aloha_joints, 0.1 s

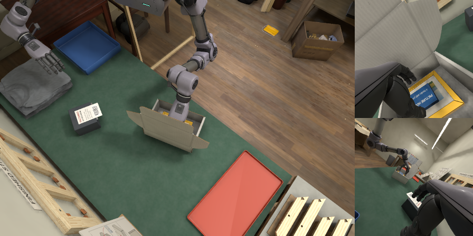R joints -2 62 122 108 -63 -52, 404 -280 183, 9 33 -94, 25 91 34, 75, tips 15 2 124, 25 92 125, 5 92 125, -15 92 122, -37 89 109. L joints -11 20 129 14 -79 13, 413 327 85, 2 0 -100, -100 1 -2, 66, tips 15 -7 125, 24 -87 126, 5 -88 125, -15 -89 122, -36 -87 110. Torso joints 478. Base. Camera 827 483 1047, -41 -14 -90, -38 93 3
[-0.184, 0.353, 2.260, 0.241, -1.386, 0.221, 0.68, 0.015, -0.007, 0.125, 0.024, -0.087, 0.126, 0.005, -0.088, 0.125, -0.015, -0.089, 0.122, -0.036, -0.087, 0.110, -0.040, 1.089, 2.125, 1.880, -1.097, -0.914, 0.78, 0.015, 0.002, 0.124, 0.025, 0.092, 0.125, 0.005, 0.092, 0.125, -0.015, 0.092, 0.122, -0.037, 0.089, 0.109, 0.478, 0.000, 0.000, 0.000]

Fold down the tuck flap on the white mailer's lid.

[-0.263, 0.495, 2.363, 0.269, -1.304, 0.354, 0.72, 0.015, -0.004, 0.125, 0.024, -0.088, 0.126, 0.005, -0.088, 0.125, -0.014, -0.089, 0.122, -0.037, -0.088, 0.109, -0.040, 1.091, 2.125, 1.880, -1.097, -0.914, 0.78, 0.015, 0.002, 0.124, 0.024, 0.092, 0.125, 0.005, 0.092, 0.125, -0.015, 0.092, 0.122, -0.037, 0.089, 0.109, 0.478, 0.000, 0.000, 0.000]
